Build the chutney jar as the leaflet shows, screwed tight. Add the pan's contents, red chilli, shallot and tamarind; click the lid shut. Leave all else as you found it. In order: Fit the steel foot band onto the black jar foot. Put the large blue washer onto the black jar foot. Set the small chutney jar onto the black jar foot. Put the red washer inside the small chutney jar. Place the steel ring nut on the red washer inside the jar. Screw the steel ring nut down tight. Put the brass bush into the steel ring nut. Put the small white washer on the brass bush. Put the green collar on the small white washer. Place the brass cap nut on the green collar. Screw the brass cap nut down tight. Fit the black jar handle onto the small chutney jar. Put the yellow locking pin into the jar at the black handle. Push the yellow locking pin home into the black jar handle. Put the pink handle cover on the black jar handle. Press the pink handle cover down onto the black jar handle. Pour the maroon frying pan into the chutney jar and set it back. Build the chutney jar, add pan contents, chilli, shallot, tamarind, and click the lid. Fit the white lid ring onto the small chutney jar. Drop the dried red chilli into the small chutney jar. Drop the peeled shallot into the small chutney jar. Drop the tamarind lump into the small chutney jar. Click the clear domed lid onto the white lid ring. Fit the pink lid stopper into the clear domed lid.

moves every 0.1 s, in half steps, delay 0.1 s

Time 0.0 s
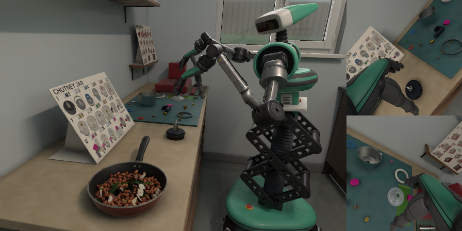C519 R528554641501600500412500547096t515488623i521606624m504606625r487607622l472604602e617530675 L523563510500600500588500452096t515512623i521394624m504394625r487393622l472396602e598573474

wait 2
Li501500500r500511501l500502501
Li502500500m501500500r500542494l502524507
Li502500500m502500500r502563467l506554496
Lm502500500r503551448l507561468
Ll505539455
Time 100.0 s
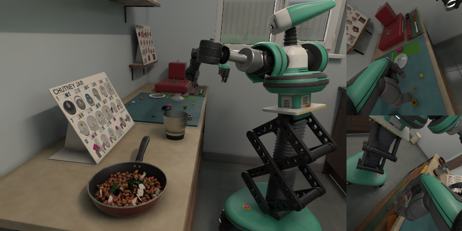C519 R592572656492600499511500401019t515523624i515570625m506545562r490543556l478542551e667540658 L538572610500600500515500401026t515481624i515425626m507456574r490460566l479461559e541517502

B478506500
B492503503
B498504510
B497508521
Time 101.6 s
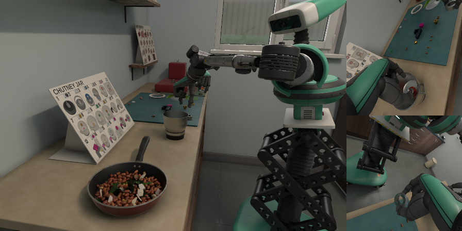C519 R542572568494600495560500420019t515523624i515570625m506545562r490543556l478542551e606540608 L518573501500600500563500422026t515481624i515425626m507456574r490460566l479461559e576517409

B489524564
B490521556
B492517547
B494513537
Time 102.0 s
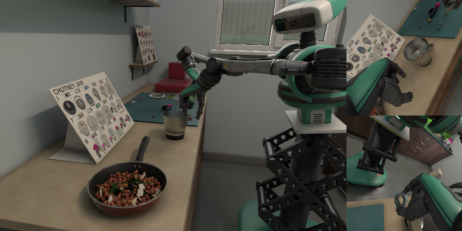C519 R534572534495600494574500433019t515523624i515570625m506545562r490543556l478542551e588540586 L523573464500600500576500435026t515481624i515425626m507456574r490460566l479461559e597517385

B496509525
R500500504498500500500 B497505514
R500500504 B501504505
B509509500
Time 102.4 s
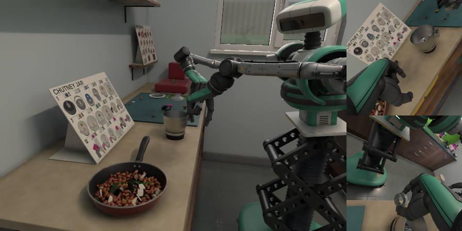C519 R533572520495600494579500439019t515523624i515570625m506545562r490543556l478542551e583540575 L528573449500600500581500442026t515481624i515425626m507456574r490460566l479461559e608517376

B518517499
B526525499
B531531499
B533533500
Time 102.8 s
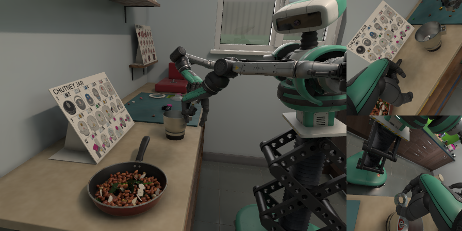C519 R526572515495600493579500439019t515523624i515570625m506545562r490543556l478542551e575540570 L521572444499600500581500442026t515481624i515425626m507456574r490460566l479461559e600517371

B532531500
B527526500
B520520499
B511511500
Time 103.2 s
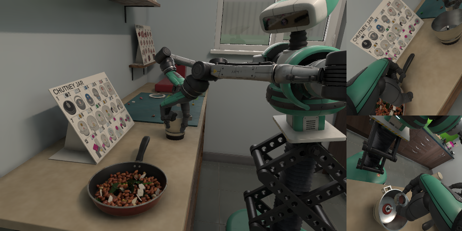C519 R509572504495600493579499439019t515523624i515570625m506545562r490543556l478542551e560540560 L504573433500600500581500442026t515481624i515425626m507456574r490460566l479461559e585517360

hold
hold
hold
hold
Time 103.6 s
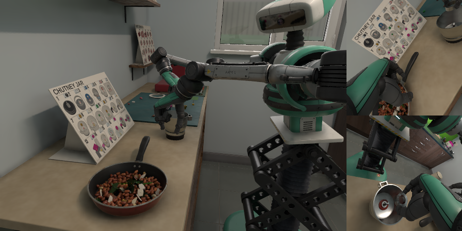C519 R507572502495600493579500439019t515523624i515570625m506545562r490543556l478542551e557540557 L502572431500600500581500442026t515481624i515425626m507456574r490460566l479461559e582517358

hold
hold
hold
hold
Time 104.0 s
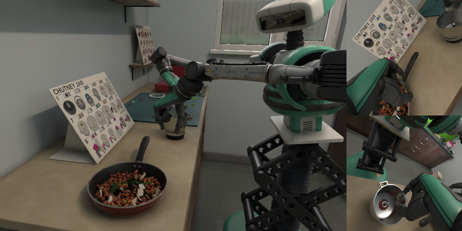C519 R506572502495600493579499439019t515523624i515570625m506545562r490543556l478542551e557540557 L501573431500600500581500442026t515481624i515425626m507456574r490460566l479461559e582517358

hold
hold
R503490516e503490516
R509480533e509478533
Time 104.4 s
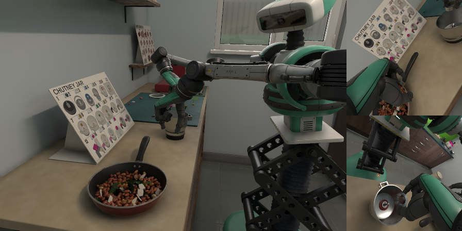C519 R507572502495600493579500439019t515523624i515570625m506545562r490543556l478542551e557540557 L502573431500600500581500442026t515481624i515425626m507456574r490460566l479461559e582517358

R514472549e514468545
R515470555e518468547
R512474549e515472539
R509480537502500498500e514480527
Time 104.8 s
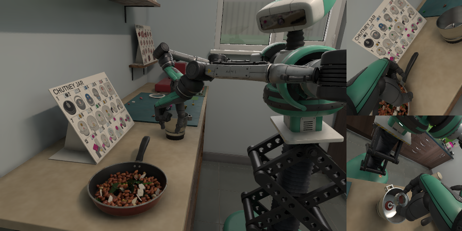C519 R509567511495600493579500439019t515523624i515570625m506545562r490543556l478542551e560535566 L502572431500600500581500442026t515481624i515425626m507456574r490460566l479461559e582517358

R506488520e507486513
hold
hold
R500498500t499512497
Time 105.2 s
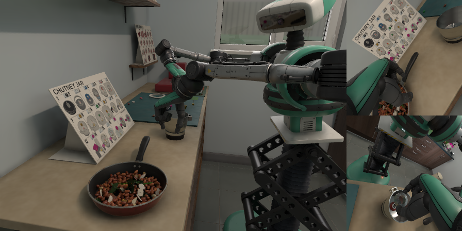C519 R510565516495600494579500439019t515523624i515570625m506545562r490543556l478542551e561532570 L502573431500600500581500442026t515481624i515425626m507456574r490460566l479461559e582517358

hold
hold
B500504500
B501515499
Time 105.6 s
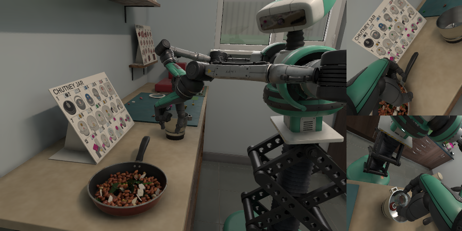C519 R510564516496600494579500439019t514523624i515570625m506545562r490543556l478542551e561532570 L502573431500600500581500442026t515481624i515425626m507456574r490460566l479461559e582517358

B502528499
B502534499
B502532499
B501521499
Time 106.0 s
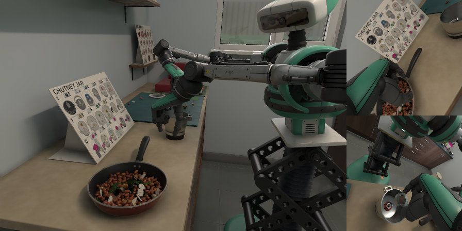C519 R508565507496600494579500439019t514523624i515570625m506545562r490543556l478542551e559532560 L499572422500600500581500442026t515481624i515425626m507456574r490460566l479461559e579517348

hold
Rt502512498
hold
hold
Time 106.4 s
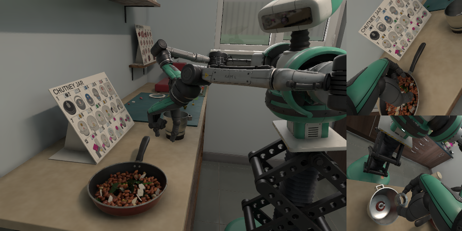C519 R507564502496600494579500439019t514523624i515570625m506545562r490543556l478542551e558532555 L498572417500600500581500441026t515481624i515425626m507456574r490460566l479461559e578517343

hold
hold
hold
hold
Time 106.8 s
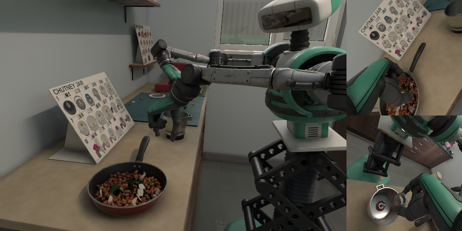C519 R507564501496600494579500439019t515523624i515569625m506545562r490543556l478542551e558532555 L498573416500600500581500442026t515481624i515425626m507456574r490460566l479461559e578517343

hold
hold
B499500500
B491500500
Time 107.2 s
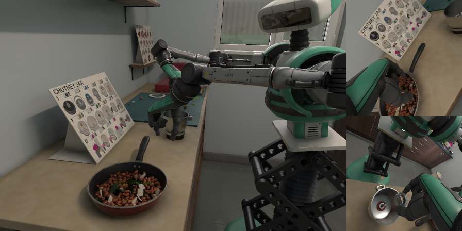C519 R507564502496600494579500439019t515523624i515569625m506545562r490543556l478542551e558532555 L498572417500600500581500441026t515481624i515425626m507456574r490460566l479461559e578517343

B478499500
B469499501
B472499501
B484499500
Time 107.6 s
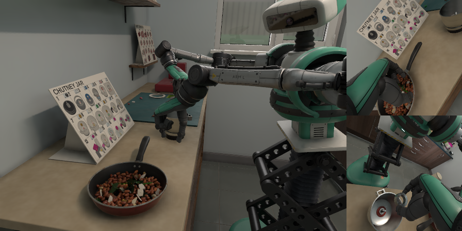C519 R514565501496600494579499439019t515523624i515569625m506545562r490543556l478542551e566532554 L505573416500600500581500442026t515481624i515425626m507456574r490460566l479461559e586517342

hold
hold
hold
hold
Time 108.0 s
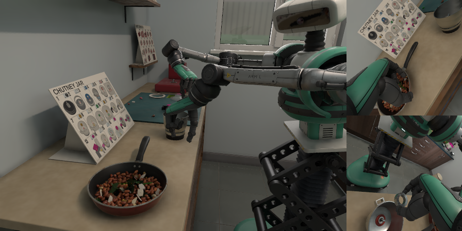C519 R518565501496600494579500439019t515523624i515569625m506545562r490543556l478542551e570532554 L509573415500600500581500442026t515481624i515425626m507456574r490460566l479461559e590517342

hold
hold
hold
hold
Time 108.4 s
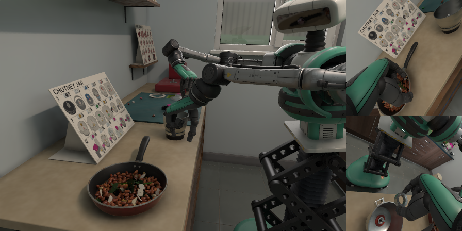C519 R519564500495600494579500439019t515523624i515569625m506545562r490543556l478542551e570532554 L511572415499600500581501442026t515481624i515425626m507456574r490460566l479461559e590517342

hold
hold
hold
L502500494
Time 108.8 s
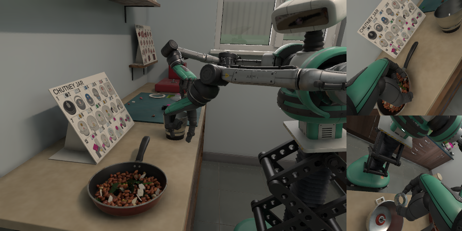C519 R519565500496600494579500439019t515523624i515569625m506545562r490543556l478542551e570532554 L510573415500600500581500442026t515481624i515425626m507456574r490460566l479461559e590517342

L501504482498498500500
L504508470496496502500
L507512461494494502500
L509514461494494502500
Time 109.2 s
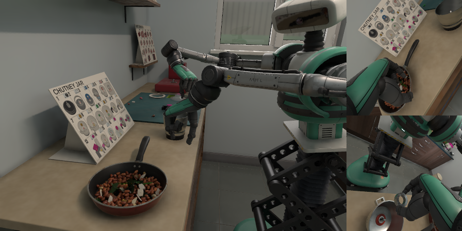C519 R518565500496600494579500439019t515523624i515569625m506545562r490543556l478542551e570532554 L510573412499600499582500443026t515481624i515425626m507456574r490460566l479461559e592522340

L510518469492496503500e524576496
L510524481492498503500e514594503
L510522501494500504500e505602514
L509522517496502502500e494602525
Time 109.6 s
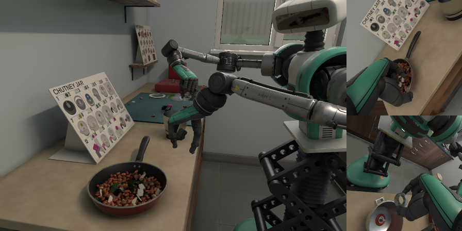C519 R519564500496600494579500439019t515523624i515569625m506545562r490543556l478542551e570532554 L512577405497600494584500445026t515481624i515425626m507456574r490460566l479461559e597539339

L505512538496506504500e481600538
L502504554497508506500e468596549
L501494564495510508500e459586558
L502488570497512508500e455572562
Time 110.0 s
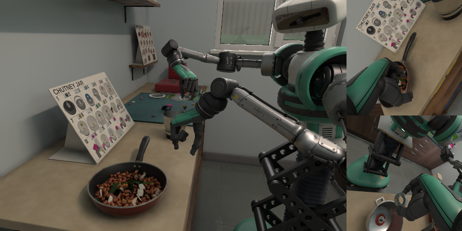C519 R519564500495600494579500439019t515523624i515569625m506545562r490543556l478542551e570532554 L513580411493599492582501443026t515481624i515425626m507456574r490460566l479461559e594560347

L502480568497512508500e455554560
L503478560497510508500e460540555
L504478548497508506500e468528545
L503484534498506506500e478516530
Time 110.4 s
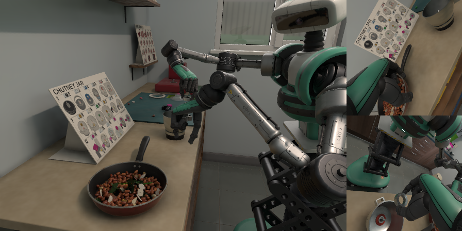C519 R519565500496600494579500439019t515523624i515569625m506545562r490543556l478542551e570532554 L513577425486599490577504436026t515481624i515425626m507456574r490460566l479461559e584573359

L501492516e489510515
L500496504
hold
hold
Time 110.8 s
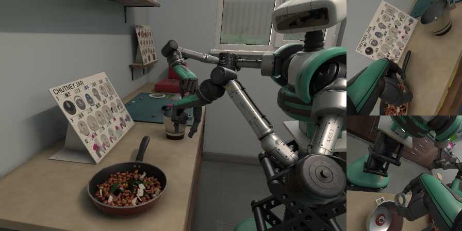C519 R519565500496600494579500439019t515523624i515569625m506545562r490543556l478542551e570532554 L513575429484598490575506434026t515481624i515425626m507456574r490460566l479461559e581575363

R486516503 L514504523495506508500t500501500i500499500
R468536505 L526508548487510517500t500503500i500497500
R452552508 L538510573480516528500
R447558508500500502500 L545512589477520534500
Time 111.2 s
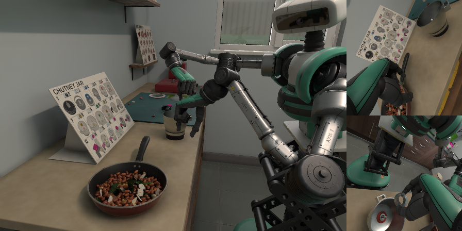C519 R515568501496600494579500439019t515523624i515569625m506545562r490543556l478542551e568533551 L515575434477596486572507431027t515482624i515424626m507456574r490460566l479461559e581576364

R460556505 L552514598475522538500
R480550502 L554516602473522540500
R494546500 L555516604473524540500
R498540502 L555516606473524540500
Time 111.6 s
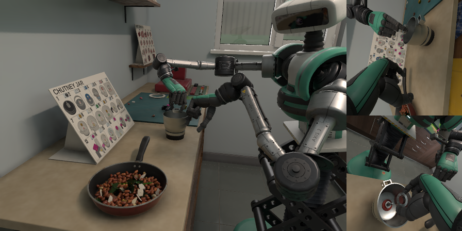C519 R507580502496600494579500439019t515523624i515569625m506545562r490543556l478542551e565536543 L524578453450583475559511420030t515484624i515422626m507456574r490460566l479461559e575579373

R500524502 L549516608473522538500
L545516613475522538500
L538516617477522536500
L530514620477520534500e478500598
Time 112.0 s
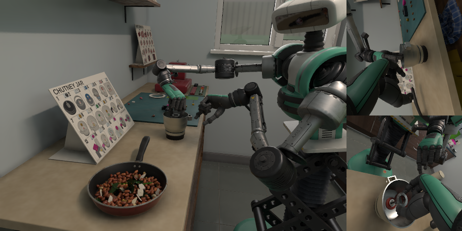C519 R507586502495600494579500439019t515523624i515569625m506545562r490543556l478542551e565539543 L533580476425560471542508410030t515484624i515422626m507456574r490460566l479461559e570584392

L522512621479518532500e480492598
L511512613482518528500e485490589
L487518585487512517500e491490559
L466520553495506508500e492490531
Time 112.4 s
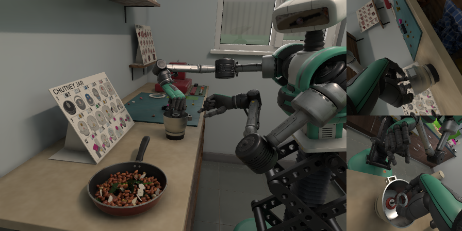C519 R507586502495600494579500439019t515523624i515569625m506545562r490543556l478542551e565538543 L537582502410536474529502404030t515484624i515422626m507456574r490460566l479461559e566584413

R500498498 L470512523
hold
hold
hold
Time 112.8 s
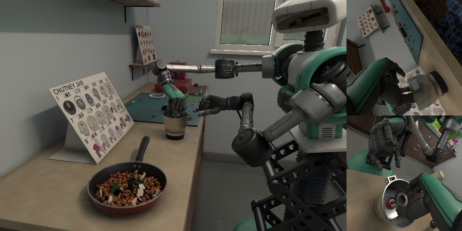C519 R507586502495600494579500439019t515523624i515569625m506545562r490543556l478542551e565538543 L533585509408531475526500404030t515484624i515422626m507456574r490460566l479461559e565582417

hold
hold
L481512493t500498500i500502500
L465524489t501494499i501506499r500500499
